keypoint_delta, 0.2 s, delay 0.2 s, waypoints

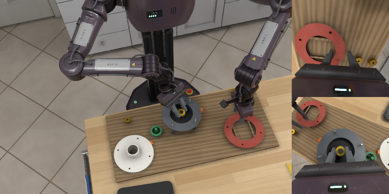R 41 1276 712, 37 84 -39, -73 0 -68, 30. L 286 1330 714, 0 100 0, -24 0 97, 46. Base. Camera 1366, -7 85 52, 100 8 0

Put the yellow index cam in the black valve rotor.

R499505500510499508493499491 L500506499509500463490500541 B500501500
